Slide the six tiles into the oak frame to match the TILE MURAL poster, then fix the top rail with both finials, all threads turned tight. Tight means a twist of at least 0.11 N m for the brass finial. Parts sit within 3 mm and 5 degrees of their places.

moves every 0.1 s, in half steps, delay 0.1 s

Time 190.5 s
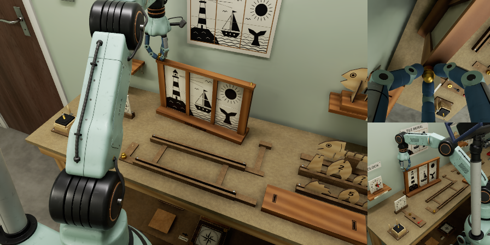C542 R477626485500600500459500409016t500484647i514509647m486507647e464563399

R500500500500538500500t500508497i492494495m509495496
R500500500500560500500t500507497
R500500500500580500500
R500500500500594500500t500508497i491495496
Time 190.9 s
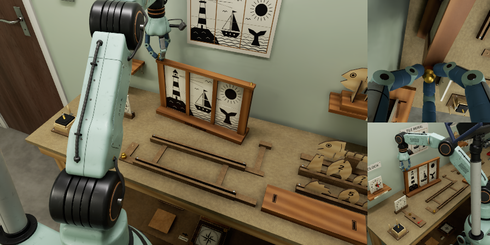C542 R477626485500600500425500434015t500484647i515507647m488508647e464563399

R500500500500602500500t500509496i489496495m509493495
R500500500498604501500i488495494m510492494
R499500498498604501500t500510496i487495494
R499500498500604500500m510491494
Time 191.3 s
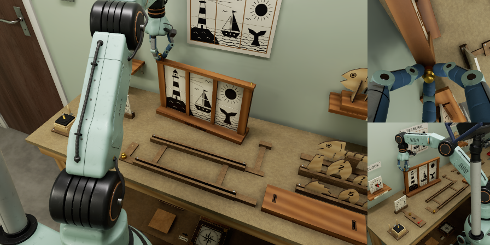C542 R477626485500600500400500505015t500485647i514507647m488508647e464563399

R499498498500604500500
R500498500500604500500
R500500500500604500500
R500500500500604500500
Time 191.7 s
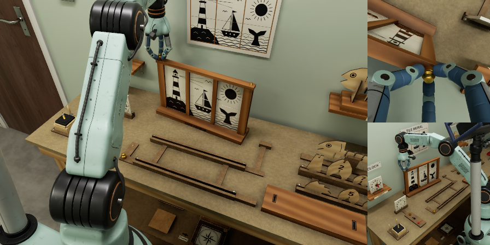C542 R477626485500600500433500574015t500485647i513507647m487507647e464563398

R500500500498604501500
R500500500498604501500
R499500498500604500500
R499498498500606500500
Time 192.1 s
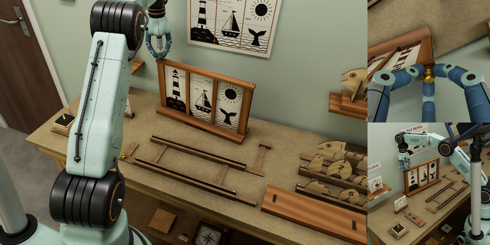C542 R477626485500600500505500600014t500485647i513507647m487508647e464563399

R500498500500606500500
R500500500500604500500
R498500501500604500500
R500498500500604500500
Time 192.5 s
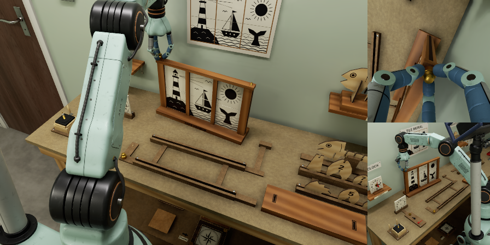C542 R477626485500600500574500567014t500485647i513508647m487508647e464563399

R500498500500594500500
R500500500500582500500t500509496i490495495m510492494
R500500500500562500500t500504499i495498498m505496498
R500498500500540500500t500499500i501500500m499500500
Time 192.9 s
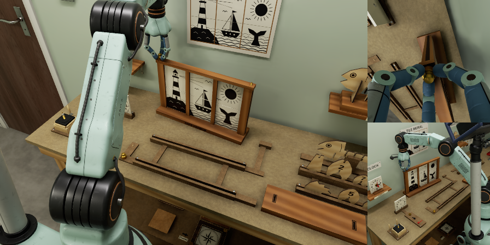C542 R477626485500600500599500512015t500485647i514508647m487508647e464563399

R500498500500520500500t500497500i502501500m498501500
Rt500496500i504502500m496502500
Rt500493499i506504499m494504499
Rt500495499i504503499m495503499
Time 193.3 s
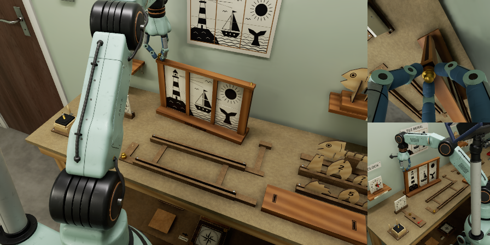C542 R477626485500600500600500503024t500480647i517510647m483510647e464563399

Ri502502500
Rm499500500
R500502500500494500500
R500502500500482500500
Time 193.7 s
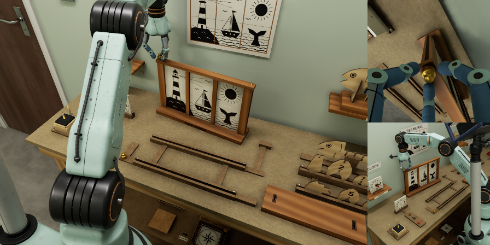C542 R477626485500600500600500505030t500477646i520512647m480511647e464563399

R500500500500462500500
R500500500502440499500
R500500500502420499500
R500500500500406500500
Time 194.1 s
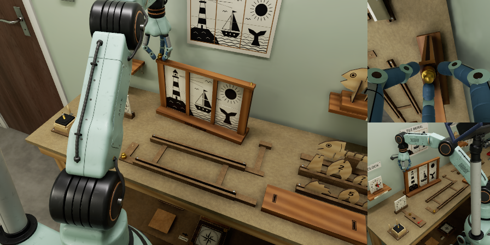C542 R477626485501600501589499546030t500477646i520512647m480511647e464563398

R500500500500398500500
R500500500500396500500
R500500500500396500500
R500500500500396500500
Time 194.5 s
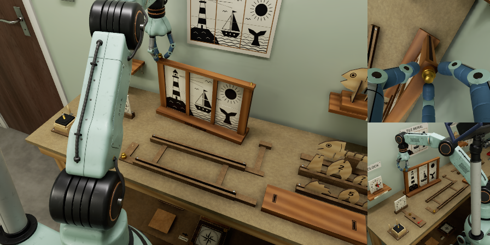C542 R477626485500600501532499595030t500477646i520512647m480511647e464563398

R500500500500394500500
R500500500500394500500
R500500500500396500500
R500500500500396500500
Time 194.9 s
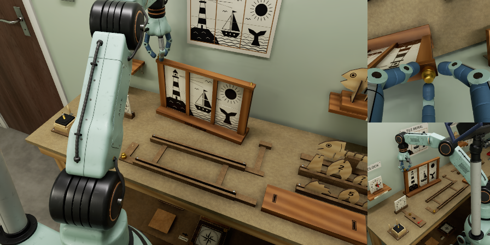C542 R477626485500600500455500589030t500477646i520512647m480511647e464563398

R500500500500396500500
R500500500502396499500
R500500500502394499500
R500500500500394500500
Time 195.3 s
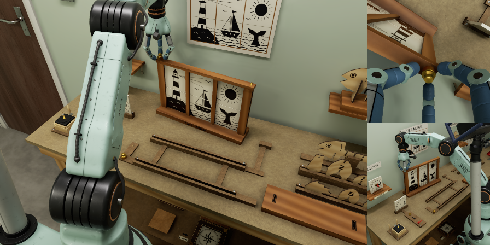C542 R477626485500600501405500531030t500477646i520512647m480511647e464563398

R500500500500396500500
R500500500500398500500t500502500i498498500m502499500
R500500500502396499500t500505500i496497500m504498500
R498500501502396499500i495497500m505498500
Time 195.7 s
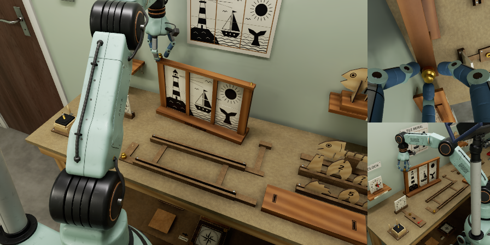C542 R477626485500600500411500455026t500479646i518510647m481510647e464563398

R500500500500406500500t500505500i495497500m505498500
R500500500500418500500t500505500i495497500m505497500
R500500500500438500500t500505500i495497500m504497500
R500500500500460500500t500499500i499500499m502498500
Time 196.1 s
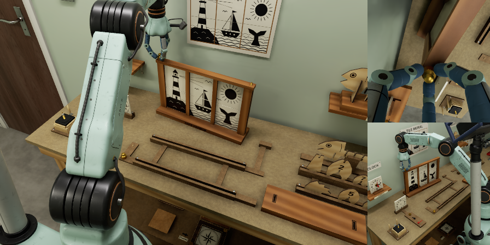C542 R477626485500600500453500412017t500484647i514508648m486508647e464563399

R500500500500488500500t500503498i495496497m505498497
R500500500500512500500t500507496i491494494m509496495
R500500500500538500500i490493495m509496495
R500500500500560500500i492494495m508497496
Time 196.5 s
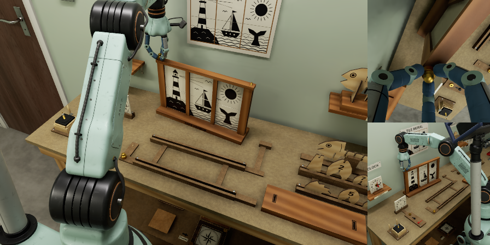C542 R477626485500600500448500415015t500484646i514507647m487508646e464563399

R500500500500580500500t500506498
R500498500500594500500i491496496
R500498500500602500500t500507497i490495495m507495496
R500500500500606500500i489495495m508494496
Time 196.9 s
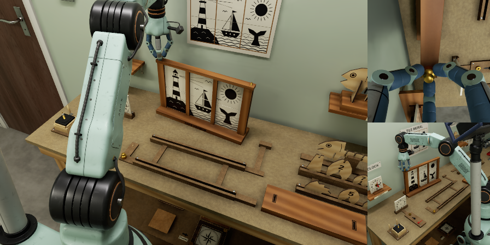C542 R477626485500600501406500466015t500484646i514507647m488508646e464563398

R500500500500604500500t500508496i488494494m509493495
R499498498498604501500i487494494
R499498498498604501500
R500500500500604500500i489494494m510495494
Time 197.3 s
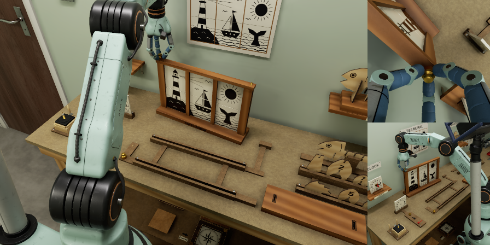C542 R477626485500600500410500543014t500484646i513507647m487507646e464563398

R500498500500604500500
R500498500498606501500
R500500500498606501500
R499498498500604500500
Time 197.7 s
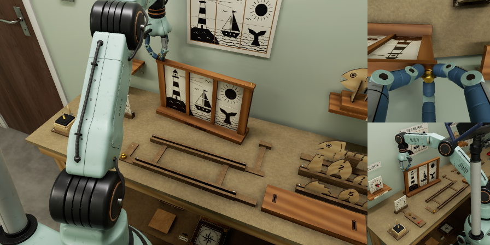C542 R477627485500600500467500594014t500484646i513507647m487508646e464563399

R499498498500604500500
R500498500500604500500
R500498500500604500500
R499498498500604500500
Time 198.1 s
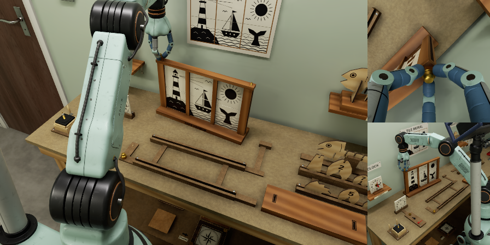C542 R477627485500600500542500591015t500485646i513507647m487508646e464563399

R497498500500606500500
R498498501500604500500
R500498500500594500500
R500498500500584500500i490494495m509494496
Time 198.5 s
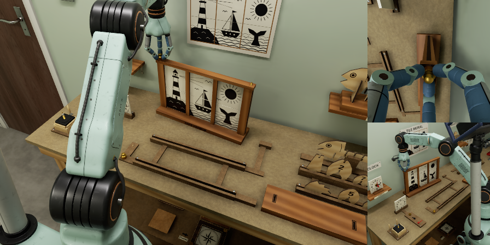C542 R477627485500600500593500537015t500485646i513507647m487508646e464563399

R500498500500562500500t500503499i495497498m504497498
R500498500500540500500t500499500i501500500m499500500
R500498500500522500500t500497500i502501500m498501500
Rt500496500i504502500m496502500
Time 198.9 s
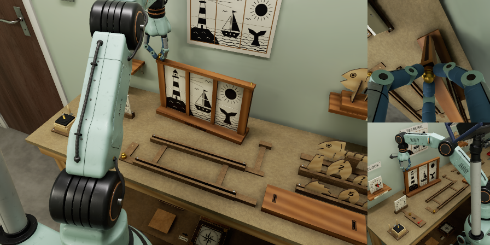C542 R477626485500600500600500503018t500483646i515508647m485509647e464563399

Rt500494500i505504500m495503500
Rt500496500i504503500m496502500
hold
R500500500500492500500
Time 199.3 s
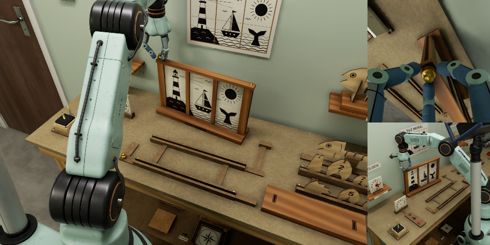C542 R477626485500600500600500503028t500478646i519511647m481511647e464563399

R500500500500480500500
R500500500500460500500
R500500500500440500500
R500500500500420500500
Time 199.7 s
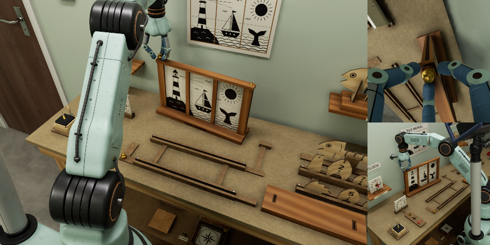C542 R477626485500600500595500531029t500478646i520511647m481511647e464563399

R500500500500406500500
R500500500500398500500
R500500500500394500500
R500500500500394500500
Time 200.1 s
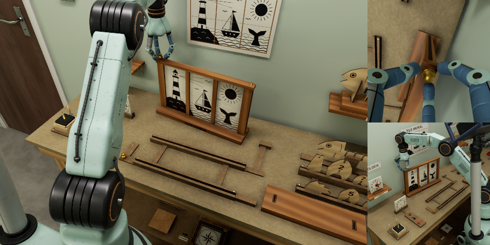C542 R477626485500600500549500587029t500478646i520511647m481511647e464563399

R500500500500394500500
R500500500500394500500
R500500500500396500500
R500500500500394500500
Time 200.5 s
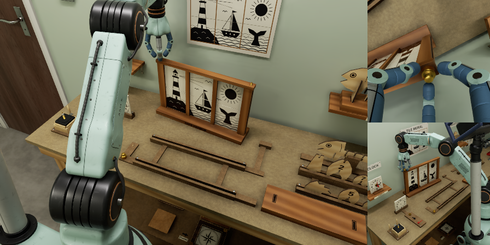C542 R477626485500600500472500596029t500478646i520511647m481511647e464563399

R500500500500392500500
R500500500500394500500
R500500500500396500500
R500500500500394500500
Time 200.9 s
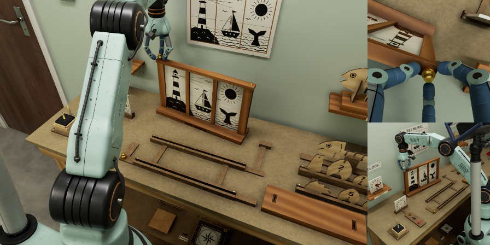C542 R477626485500600500412500547029t500478646i520511647m481511647e464563399

R500500500502394499500
R500500500502396499500
R499500498500396500500t500502500i497498499m502499500
R500500500500394500500t500504500i495497499m504498500
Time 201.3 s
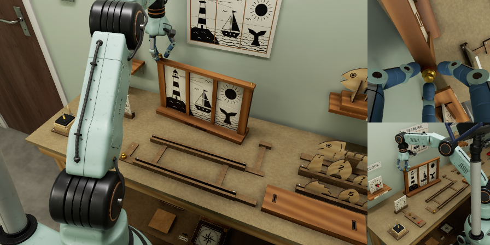C542 R477626485500600500405500470028t500478646i519511647m481511647e464563398

R500500500500394500500t500504500i495497500
R500500500500404500500t500504500i496498500m504497500
R500500500500418500500t500504500i496498500m504497500
R500500500500440500500t500504500i495497500m504497500
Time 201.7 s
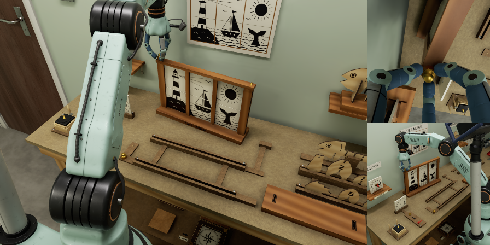C542 R477626485500600500448500415018t500483647i514509647m485508647e464563399

R500500500500460500500t500499500i500499500m502499500
R498500501500486500500t500503498i496497497m505498497
R498500501500512500500t500506497i492495495m509496495
R500500500500536500500t500509496i488493493m511495494
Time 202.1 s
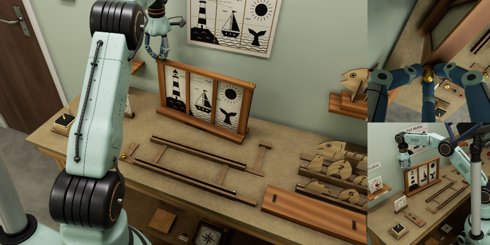C542 R477626485500600500459500409016t500484646i514508647m487507646e464563399

R500500500500556500500
R500500500500576500500m509494495
R500498500500592500500
R500498500500598500500
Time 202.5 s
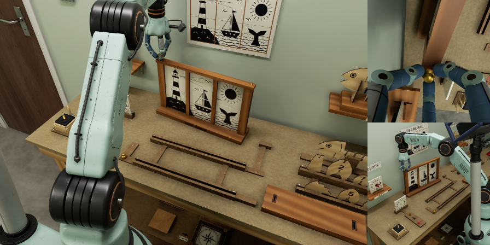C542 R477626485500600500418500443015t500484646i514507646m487507646e464563399

R500500500500598500500
R500500500500600500500
R500498500500600500500
R500498500500590500500
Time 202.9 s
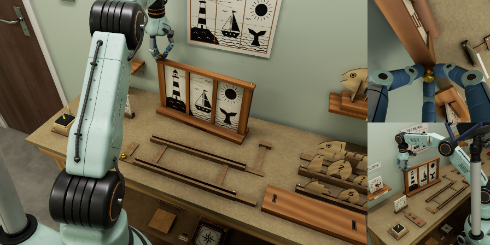C542 R477626485500600501401500514015t500484646i514507646m487508646e464563398

R499500498498578501500
R499500498498560501500
R500500500500538500500
R500500500500520500500i487497494m508492495
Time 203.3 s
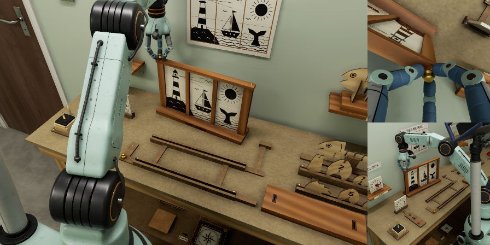C542 R477626485500600500417500556015t500484646i514506646m488509646e464563399

hold
R500500500
Rm507490495
Rt500507497i489497495m507492495
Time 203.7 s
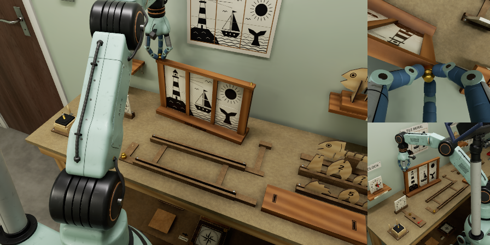C542 R477626485500600500419500559014t500484646i512507646m488509646e464563399

Rt500503499i497498499m503496498
Rt500498501i505499502m499502501
Rt500496501i507501502m496504502
Rt500495500i509502501m494505501
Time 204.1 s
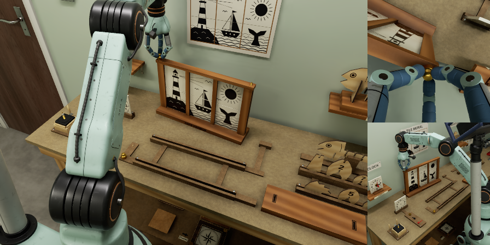C542 R477625485500600500419500559013t500484646i512507646m489507645e464563399

Rt500496500
Ri503501500
Ri502501501m497501501
Rt500499500i501501501m498500501
hold
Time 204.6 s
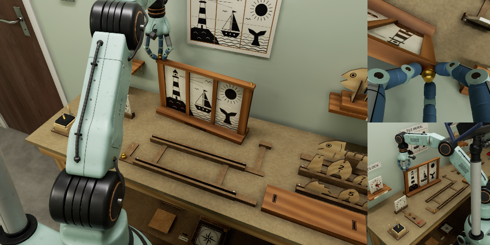C542 R477626485500600500419500558026t500479646i518510647m482511646e464563399

Ri500501500m499499500
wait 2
Rm499500500
R500498500
R500496500
hold
R500500500500502500500
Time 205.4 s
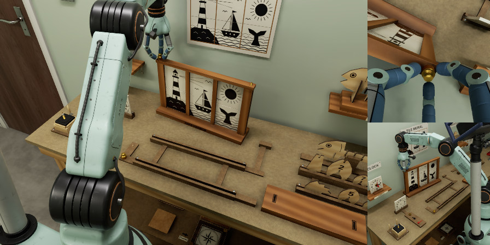C542 R477626485500600500419500558026t500479646i518510646m481511646e464563399

hold
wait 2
R500502500
R500506500
R500508500
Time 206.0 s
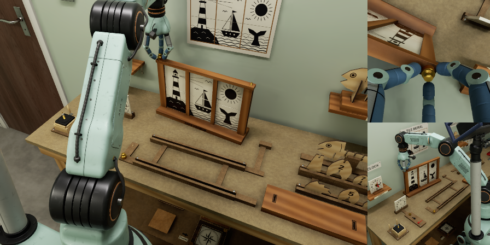C542 R477626485500600500419500559026t500479646i518510646m481511646e464563399

R500506500
hold
Rt500499501
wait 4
R500500500
hold
Rt500498501
hold
R500500500
Rt500502500i498499500m502499500
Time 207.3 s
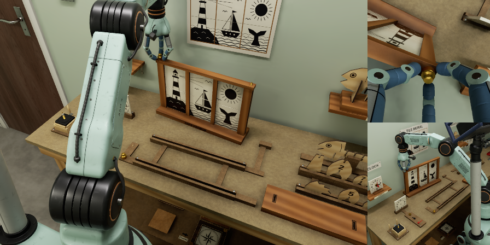C542 R477627485500600500419500559026t500479647i518510646m482511646e464563399

Rt500506500i496498500m504498500
R502500499
Rt500506500i496498500m504498500
Rt500506500i496498500m504498500
Rt500502499i499499499m501499499
Rt500504497i495497497m505497497
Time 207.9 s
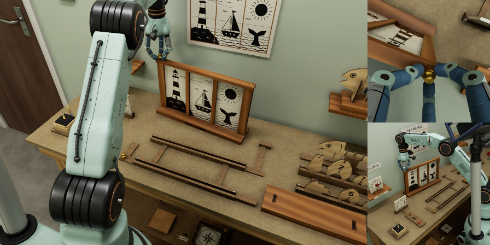C542 R478627484500600500419500559017t500485648i514509647m485509647e464563398

Rt500507496i491494495m509494495
Rt500510495i489493494m511494494
Rt500509496
Ri490494495
hold
Rm510495495
Ri489494494m511495494
R500500500500512500500t500515492i482490489m518490489
R500500500500528500500t500520489i477486484m524487485
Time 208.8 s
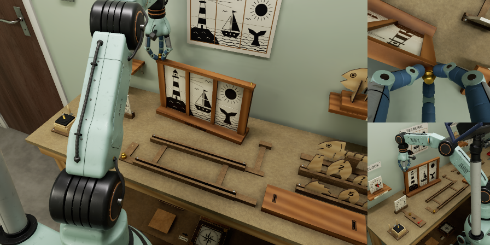C542 R477627484500600500420500560015t500485646i513508646m486508646e464563398

R500498500500536500500i477486484m523487485
R500498500500536500500
R500498500500526500500i476488484m521486485
R500498500500512500500m520485485
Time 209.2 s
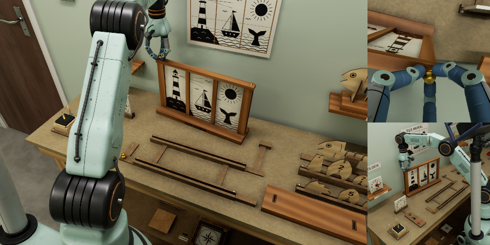C542 R478627485500600500438500578013t500486646i514505646m489509645e464563399

Ri474490483m519484485
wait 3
Ri474491483m519483485
R500496500
hold
hold
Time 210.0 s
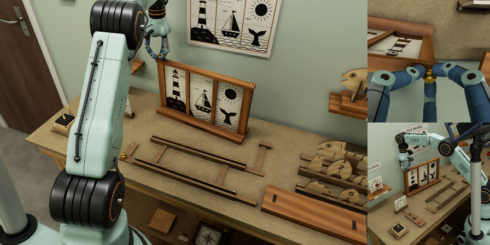C542 R478627485500600500440500580013t500486646i514506646m489509645e464563399

R500496500500504500500i473491483m518482485
R500496500500518500500
R500498500500528500500
R500498500500532500500
R500498500500530500500
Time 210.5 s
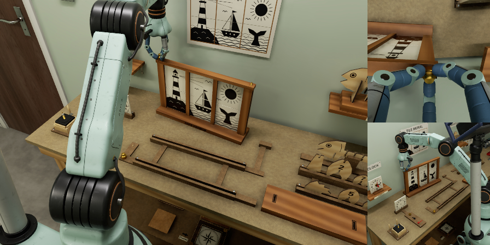C542 R478627485500600500451500587013t500486646i514506646m488508645e464563399

Rt501519489i473492483
R500496500500506500500
hold
R500498500
